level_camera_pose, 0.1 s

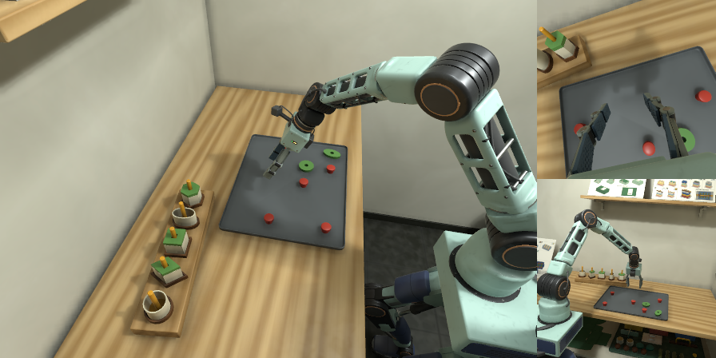R 19 686 741, -44 89 9, 21 1 98, 74. Base. Camera 1606, 1 71 70, 100 -1 0
R505671435456589509521501598074 B500500500

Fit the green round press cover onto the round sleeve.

R516673443455589505511501599074
